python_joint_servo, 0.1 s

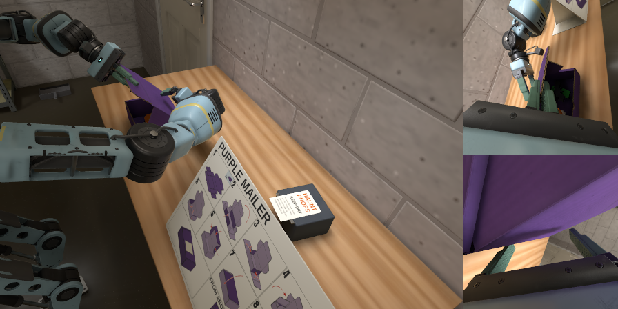R joints 92 16 -78 53 -49 60 -17, 604 22 106, -10 87 -48, -45 39 80, 110. L joints 86 48 -69 127 56 -46 -36, 479 45 215, 44 -72 -54, -68 12 -72, 6. Torso joints 428. Base. Camera 214 -766 677, 47 57 -67, 80 -60 6
right.servo_j([1.605, 0.275, -1.356, 0.918, -0.860, 1.046, -0.293])
right.gripper.move(0.110)
left.servo_j([1.505, 0.832, -1.197, 2.223, 0.973, -0.807, -0.631])
left.gripper.move(0.006)
torso.move(0.428)
base.move(0.000, 0.000, 0.000)

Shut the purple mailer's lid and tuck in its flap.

right.servo_j([1.605, 0.275, -1.357, 0.918, -0.860, 1.046, -0.292])
left.servo_j([1.505, 0.835, -1.197, 2.227, 0.977, -0.809, -0.630])
left.gripper.move(0.000)
